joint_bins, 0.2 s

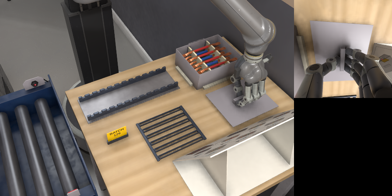R joints -18 71 16 55 -38 61 21, 734 312 875, 9 0 -100, 100 -2 9, 11, tips 0 -20 176, 30 14 178, 0 14 178, -30 15 178. Torso joints 862. Base. Camera 1222 -352 1714, -58 30 -75, 47 88 -1

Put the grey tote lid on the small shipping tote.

128 128 128 128 128 128 128 0 128 139 122 128 121 125 128 121 126 128 121 125 128 128 128 128
